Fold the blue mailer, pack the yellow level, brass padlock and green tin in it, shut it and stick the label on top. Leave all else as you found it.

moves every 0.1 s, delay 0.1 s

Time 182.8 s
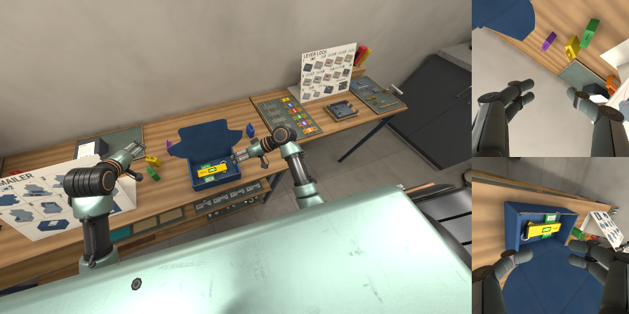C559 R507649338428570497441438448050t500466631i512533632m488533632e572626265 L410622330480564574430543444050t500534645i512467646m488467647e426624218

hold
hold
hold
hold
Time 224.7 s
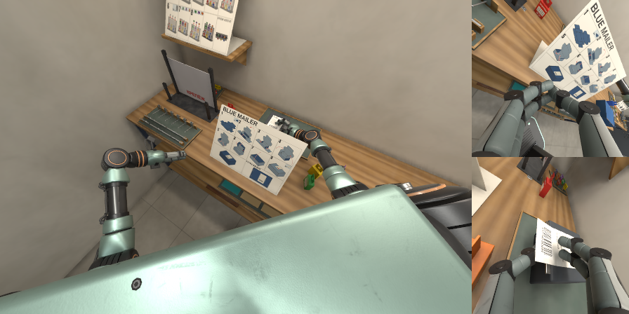C559 R564667402451547573540437567021t500481645i512519646m488520646e594615282 L448642341567558546572434478000t500505645i512497646m488497646e429624238

R498497497t500504500i500496500m500496500
R499497497t500504500i500495500m500496500
R499497497t500504500i500495500m500495500
R498497497t500504500i500495500
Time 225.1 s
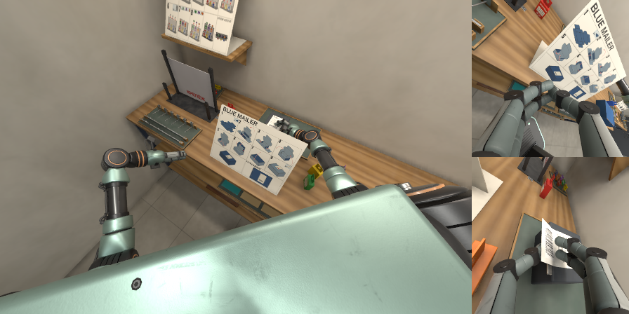C559 R563666401451547573540437567011t500486645i512514646m488515646e594616281 L448642341567558546572434478000t500505645i512497646m488497646e429624238

Rt500504500i500495500m500495500
Rt500504500i500495500m500495500
Rt500504500i500495500m500495500
Rt500504500i500495500m500500499
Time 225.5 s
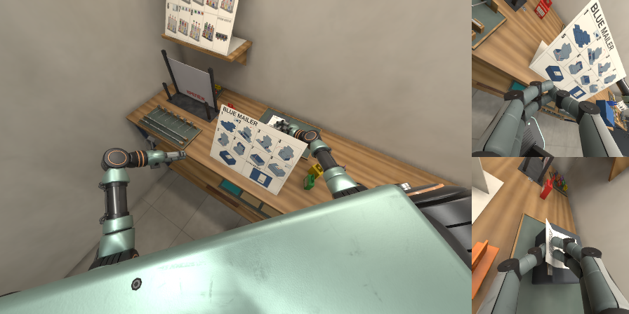C559 R563665400451547573540437567002t500491645i512508647m488510647e594616281 L448642341567558546572434478000t500505645i512497646m488497646e429624238

Rt500503498i500498499m500496498
Rt500507496i500496497m500492496
Rt500511494i500493495m500488495
Rt500510495i500493496
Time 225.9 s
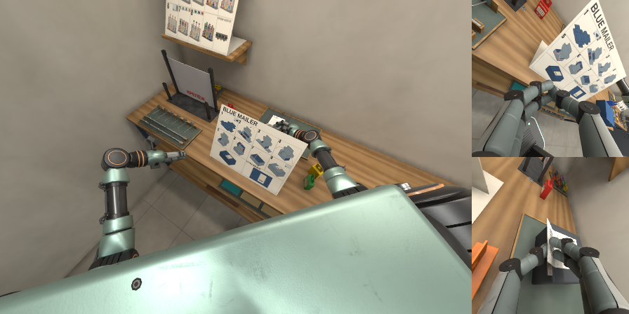C559 R563665400451547573540437567000t500493644i512506646m488510646e594616281 L448642341567558546572434478000t500505645i512497646m488497646e429624238

Ri500492497
hold
R500499498
Ri500493497
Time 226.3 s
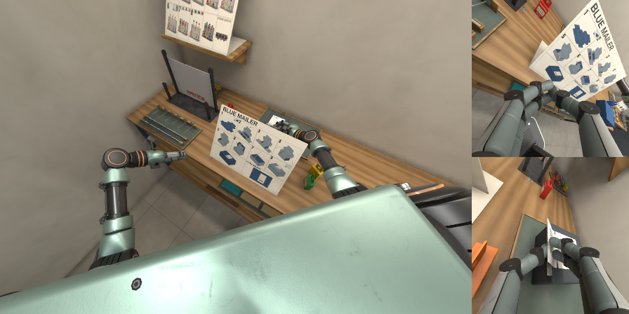C559 R563665400451547573540437567000t500494644i512505646m488509646e594616281 L448642341567558546572434478000t500505645i512497646m488497646e429624238

R501496499
R501490501
R501483502
R501479503
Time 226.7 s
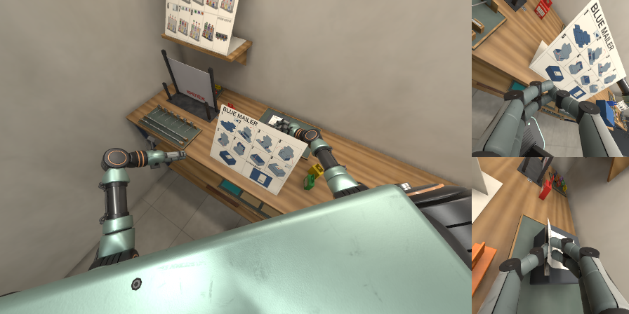C559 R563663401451547573540437567000t500494644i512506646m488507646e595615281 L448642341567558546572434478000t500505645i512497646m488497646e429624238

R502477502i500492496m500492497
R502475502
R501476501
R501475501
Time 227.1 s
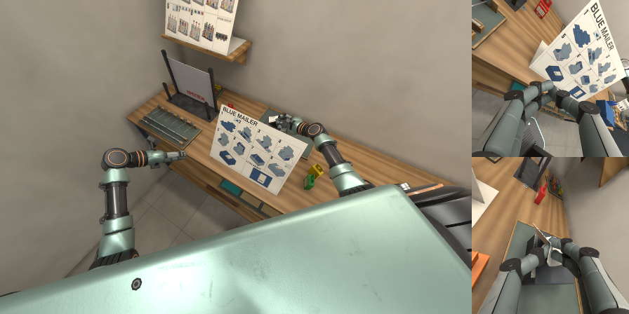C559 R564654402451547573540437567000t500495644i512505645m488507646e598614281 L448642341567558546572434478000t500505645i512497646m488497646e428624238

R500474501
R500471500
R500469499
R500466499
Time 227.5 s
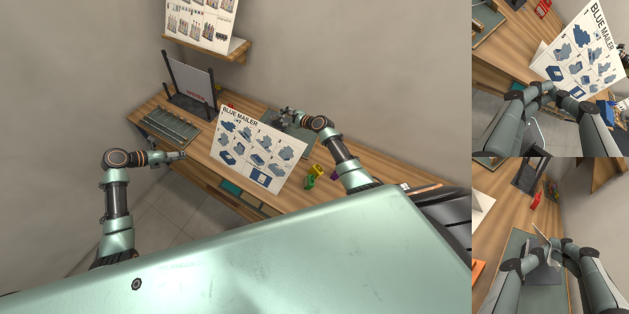C559 R564643403451547573540437567000t500495644i512505645m488507646e603611281 L448642341567558546572434478000t500505645i512497646m488497646e429624238

R499472499
R499486499
R500496499
hold
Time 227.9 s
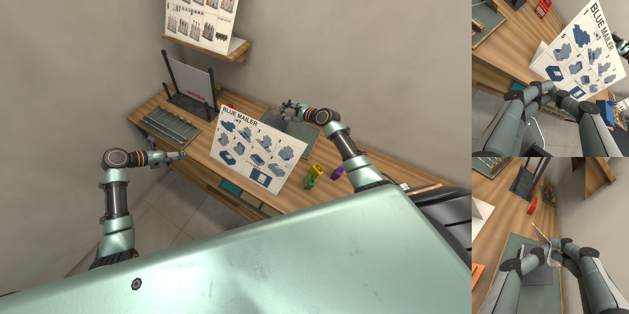C559 R564635403451547573540437567000t500495644i512505645m488507646e607608282 L448642341567558546572434478000t500505645i512497646m488497646e428624238

hold
L502499493501498499500
L503499486503496498500
L504500480504495497500
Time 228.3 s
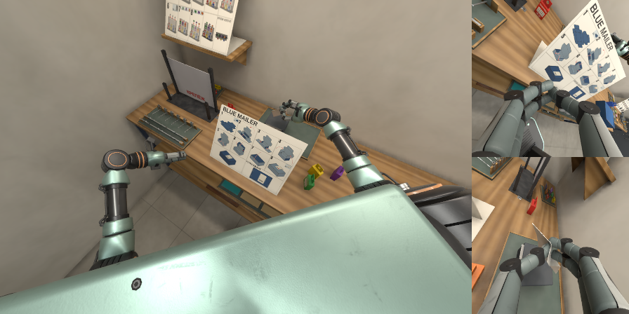C559 R564635403451547573540437567000t500495644i512505645m488507646e607608281 L449642339567557548572434478000t500505645i512497646m488497646e429624237

L505500478505494496500
L506500477505493495500
L506499478505493495500
L506499478505494496500
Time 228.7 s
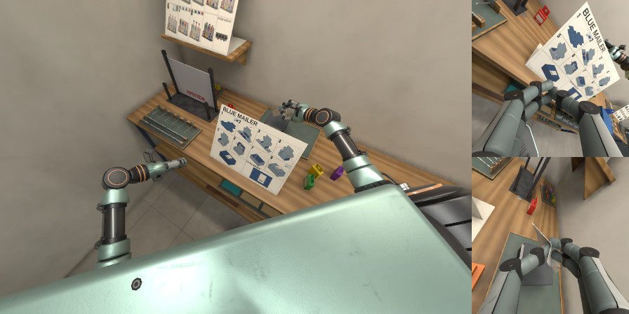C559 R564635403451547573540437567000t500495644i512505645m488507646e607608282 L451642331565550557570431480000t500505645i512497646m488497646e429625223

L506500478505494497500
L505500481504494497500
L504499484504495497500
L502499490
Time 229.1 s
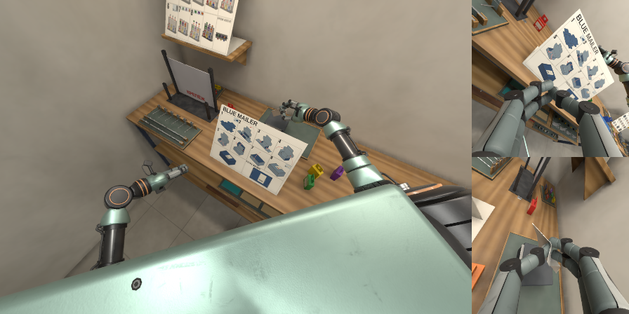C559 R564635403451547573540437567000t500495644i512505645m488507646e607608282 L453642323562543566569429482000t500505645i512497646m488497646e431624208

L500500496501499499500
hold
hold
L500499499
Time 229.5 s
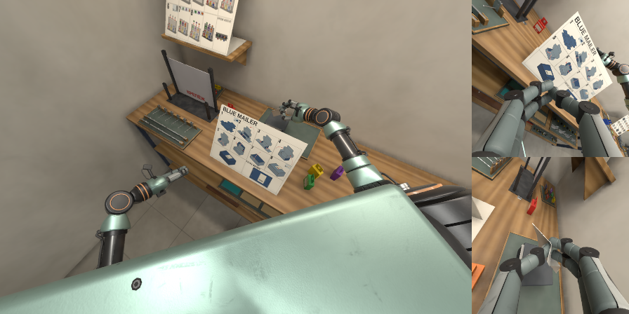C559 R564635403451547573540437567000t500495644i512505645m488507646e607608282 L453642322561541568568429482000t500505645i512497646m488497646e431623204

hold
B500500498
B500501490
B500503478
B501505467
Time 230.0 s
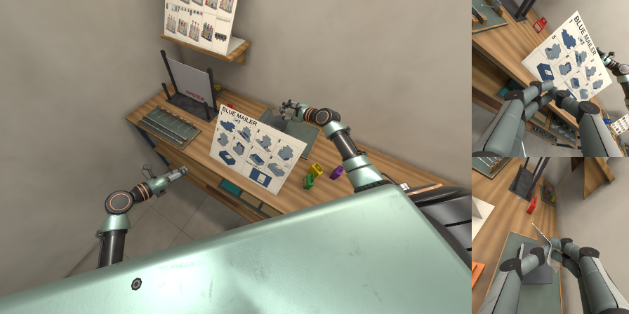C559 R564635403451547573540437567000t500495644i512505645m488507646e607608282 L454642322561541567568429482000t500505645i512497646m488497646e431623204

B501506456
B501507447
B501508438
B502509432
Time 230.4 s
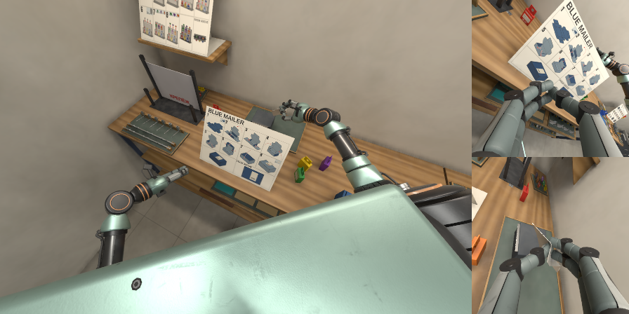C559 R564635403451547573540437567000t500495644i512505645m488507646e607608282 L454642322561541567568429482000t500505645i512497646m488497646e432623204

B502510427
Ri500494497m500492496 B502511420
B502511421
B502511418
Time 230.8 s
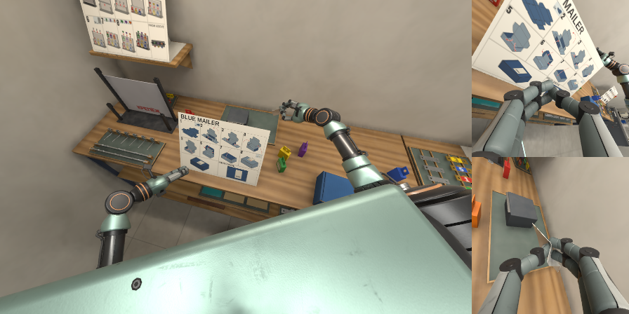C559 R564635403451547573540437567000t500495644i512505645m488507646e607608282 L453642322561541567568429482000t500505645i512497646m488497646e431623204

B502510422
B502510423
B501509428
B501509434
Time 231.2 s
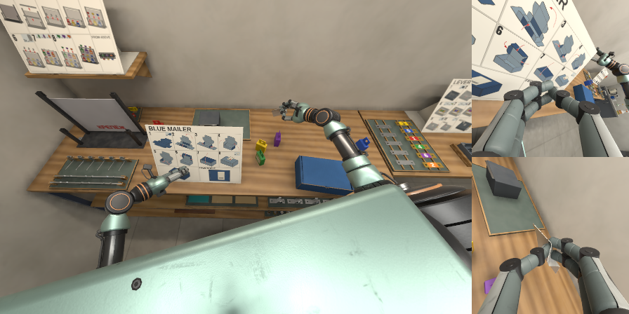C559 R564635403451547573540437567000t500495644i512505645m488506645e607608282 L454642322561541567568429482000t500505645i512497646m488497646e431623204

B501508442
B501507452
B501505461
B501503473
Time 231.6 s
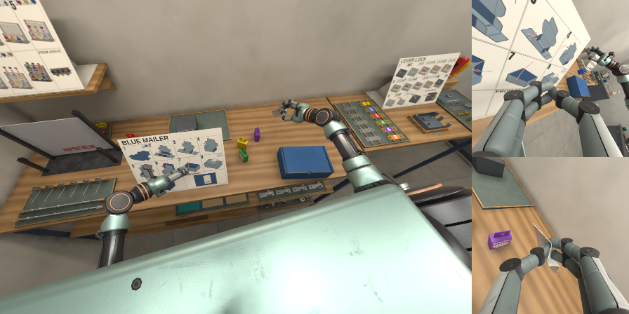C559 R564635403451547573540437567000t500495644i512505645m488506645e607608282 L454642322561541567568429482000t500505645i512497646m488497646e431623204

L500499499 B500502483
hold
hold
hold
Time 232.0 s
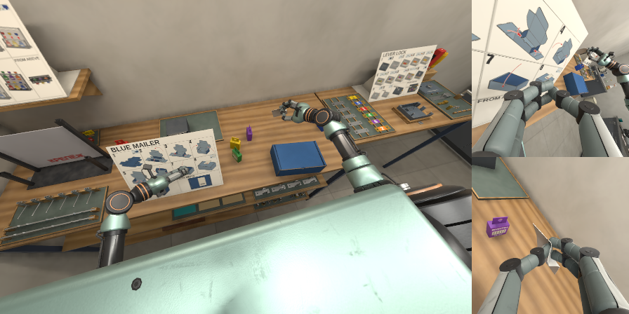C559 R564635403451547573540437567000t500495644i512505645m488506645e607608282 L454642322561541567568429482000t500505645i512497646m488497646e431623204

hold
hold
R503495494501495500500
R508492488502490500500
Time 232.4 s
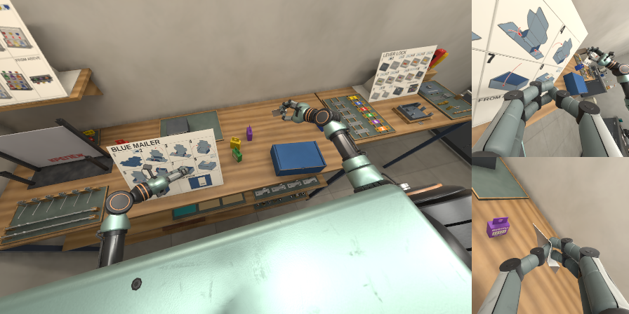C559 R564635403451547573540437567000t500495644i512505645m488506645e607608282 L454642322561541567568429482000t500505645i512497646m488497646e431623204

R514493480503486500500
R518497473503484500500
R521501468504484500500
R523504466504484500500
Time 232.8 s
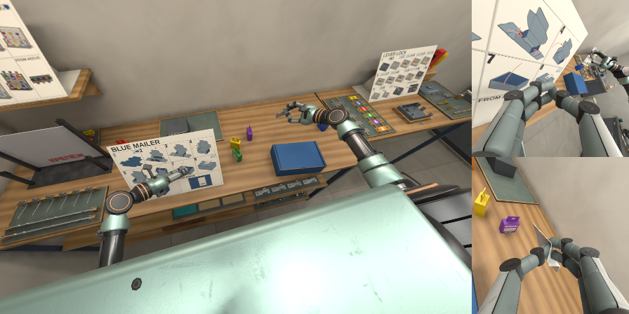C559 R569633396439545565527435571000t500495644i512505645m488506645e616601279 L454642322561541567568429482000t500505645i512497646m488497646e431623204

R524506463505484501500
R524506461506484501500
R525506460507486501500
R525506460508487501500
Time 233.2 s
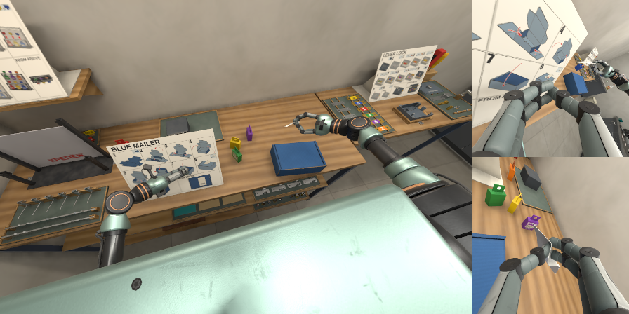C559 R579636380425541552511430571000t500495644i512505645m488506645e627590273 L453642322561541567568429482000t500505645i512497646m488497646e431623204

R525508459508487500500
R523509461508489499500
R519512466509491498500
R514515473508494497500
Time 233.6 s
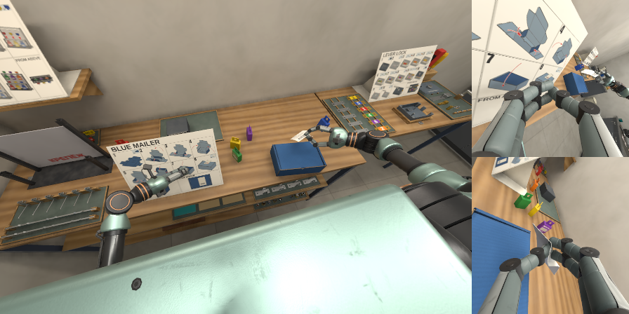C559 R589639364417536542499423563000t500495644i512505645m488506645e633582269 L453642322561541567568429482000t500505645i512497646m488497646e431623204

R507510484505497498500
hold
hold
hold
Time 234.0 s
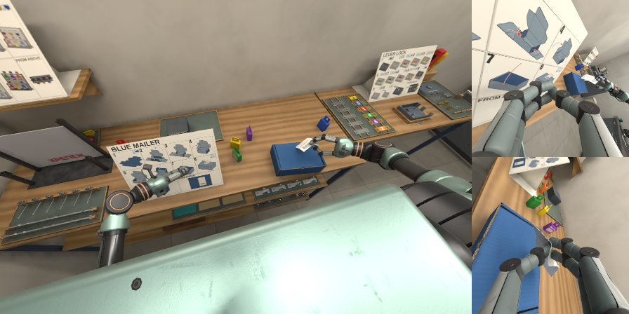C559 R594644357415534540494418557000t500495644i512505645m488506645e634581266 L453642322561541567568429482000t500505645i512497646m488497646e431623204

R499499499
R498500499
R492507499501502501500
R486514499502505502500
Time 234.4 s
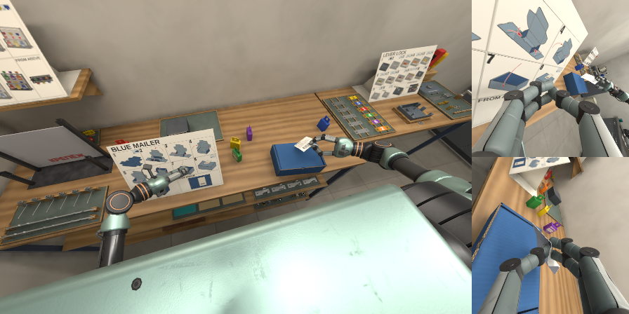C559 R593644357415535540494418557000t500495644i512505645m488506645e633582266 L453642322561541567568429482000t500505645i512497646m488497646e431623204

R487517497501506501500
R493517494500506500500
R500516490500506499500m500492497
R503515488499506498500t500505498i500496499m500497499
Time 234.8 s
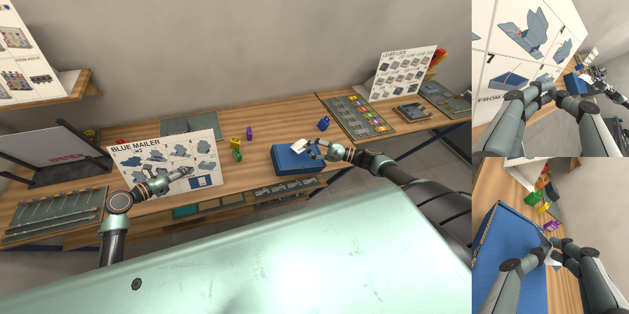C559 R589651356418533547499417556000t500494644i512505645m488506645e631588262 L453642322561541567568429482000t500505645i512497646m488497646e431623204

R504515487496506496500
R502515489494506494500
R501515491491505491500t500506497m500496499
R501515493489503490500
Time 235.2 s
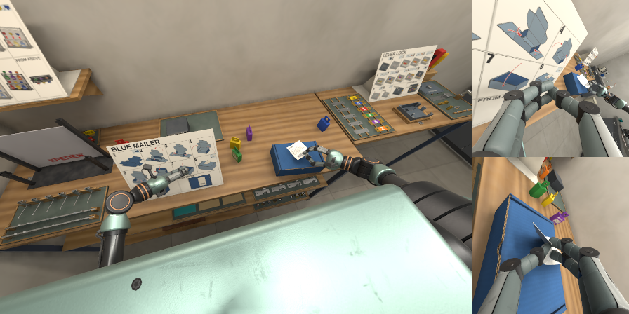C559 R591658352424539552500420560000t500494644i512505645m488506645e632586258 L453642322561541567568429482000t500505645i512497646m488497646e431623204

R501513495487501488500
R500510498487500489500
R500505499492500492500t500507497i500495498m500495498
hold
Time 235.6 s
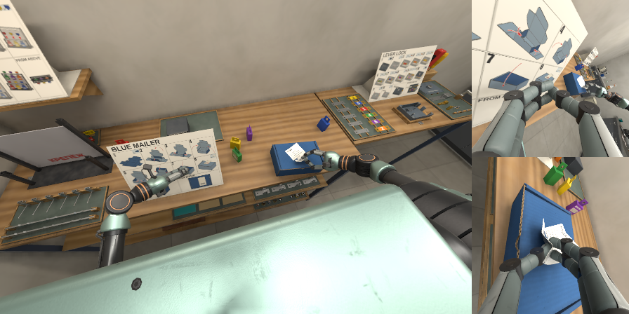C559 R591665350433559546490433573000t500495644i512505646m488506646e634582260 L453642322561541567568429482000t500505645i512497646m488497646e431623204

Rt500507497i500493497m500493497
Rt500508496i500492496m500492496
R500500500499501501500m500491496
R500500501493506505500
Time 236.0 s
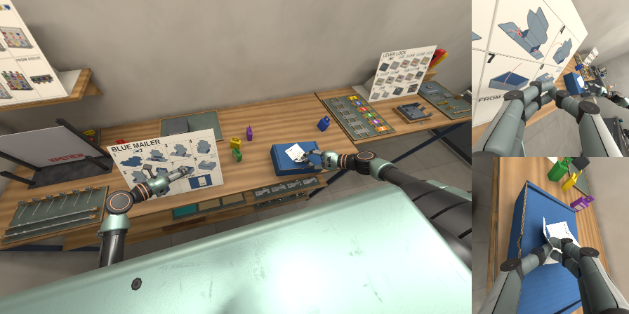C559 R592665350435562544489435575000t500495644i512505646m488507646e635581261 L454642322561541567568429482000t500505645i512497646m488497646e431623205

R500500501487511509500
R501500501485513511500
R501500501484514512500
R501500502484514512500
